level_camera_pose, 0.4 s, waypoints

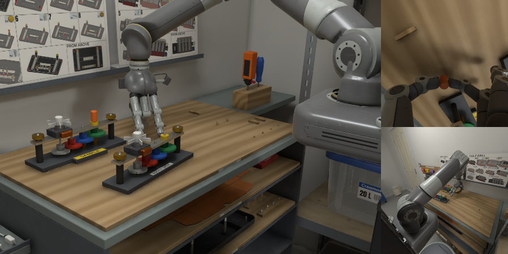R -141 447 1332, 2 100 -6, 38 -7 -92, 14, tips 0 -21 157, 30 110 169, 0 17 160, -30 110 169. Base. Camera 1375, 1 32 95, 100 -4 0
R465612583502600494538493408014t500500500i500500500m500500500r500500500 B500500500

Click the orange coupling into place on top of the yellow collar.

R470597569503600493540493409000t500503499m500496498r500502498
